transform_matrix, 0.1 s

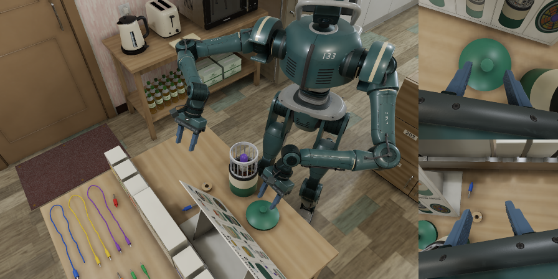R 544 -292 1042, 47 -6 -88, -12 -99 0, 56. L 526 45 895, 42 -16 -90, -35 -94 0, 53. Base. Camera 1155 267 1944, -55 -40 -73, -53 84 -6
right matrix: 0.875 -0.123 0.468 0.544 -0.108 -0.992 -0.058 -0.292 0.471 0.000 -0.882 1.042; gripper: 0.056
left matrix: 0.838 -0.353 0.416 0.526 -0.315 -0.936 -0.159 0.045 0.446 0.002 -0.895 0.895; gripper: 0.053
base: 0.000 0.000 0.000

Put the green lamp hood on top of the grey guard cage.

right matrix: 0.875 -0.123 0.468 0.544 -0.108 -0.992 -0.059 -0.292 0.472 0.001 -0.882 1.042
left matrix: 0.838 -0.353 0.416 0.533 -0.315 -0.936 -0.158 0.042 0.445 0.001 -0.895 0.882
